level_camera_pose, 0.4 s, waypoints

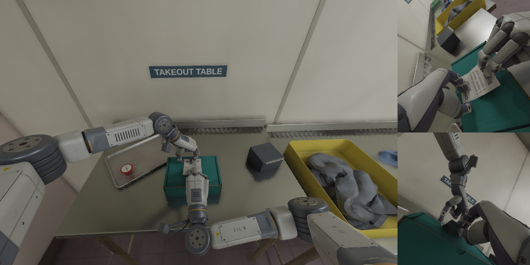R -26 506 358, -4 47 88, -2 -88 47, 0, tips 15 42 123, 23 54 124, 6 54 124, -10 43 55, -22 42 50. L -53 518 439, -11 99 0, -98 -11 -19, 29, tips 15 -24 124, 23 -67 125, 6 -69 125, -10 -40 66, -21 -39 60. Camera 616, 0 63 77, 100 0 0
R494626340496547588498412547000t500500500i500500500m500500500r500500500l500500500 L487630360489599500402489481029t500500500i500500500m500500500r500500500l500500500

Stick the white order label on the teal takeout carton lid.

R494627340496547588498412547000t501505498i500497499m500497499r500499500 L486631356490599500402490481031t500500499i501496501
